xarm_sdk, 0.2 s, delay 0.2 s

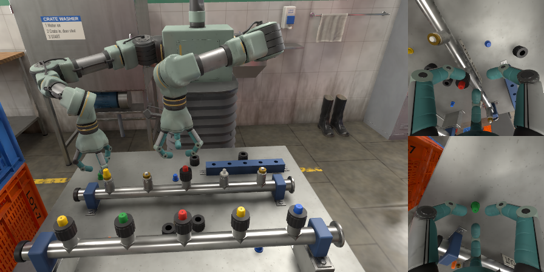R 426 -354 36, 0 0 -100, -15 99 0, 36, tips 0 -26 133, 23 13 133, -23 12 133. L 506 -79 137, 0 0 -100, -100 -10 0, 43, tips 0 29 132, 25 -15 132, -26 -14 132. Base. Camera 1141 -34 549, -87 4 -49, 5 100 -1
right.set_servo_cartesian([426.4, -353.5, 35.7, 179.8, -0.1, -171.2])
right.set_gripper_position(217)
right.move_thumb(0.0, -26.3, 132.9)
right.move_index(22.6, 13.2, 132.9)
right.move_middle(-22.8, 12.5, 132.9)
left.set_servo_cartesian([506.3, -78.9, 137.3, -179.8, 0.2, -84.5])
left.set_gripper_position(255)
left.move_thumb(0.0, 29.3, 132.4)
left.move_index(25.2, -14.9, 132.2)
left.move_middle(-25.7, -14.2, 132.1)
base.move(0.0, 0.0, 0.0)

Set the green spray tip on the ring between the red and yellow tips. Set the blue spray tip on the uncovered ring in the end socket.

right.set_servo_cartesian([427.0, -353.5, 35.5, 179.8, -0.1, -171.2])
right.set_gripper_position(215)
right.move_thumb(0.0, -25.5, 132.9)
right.move_index(22.7, 13.3, 132.8)
right.move_middle(-23.0, 12.6, 132.9)
left.set_servo_cartesian([455.3, -99.4, 43.1, -180.1, 0.1, -84.6])
left.set_gripper_position(256)
left.move_thumb(0.0, 28.4, 132.4)
left.move_index(25.3, -14.9, 132.2)
left.move_middle(-25.5, -14.3, 132.0)
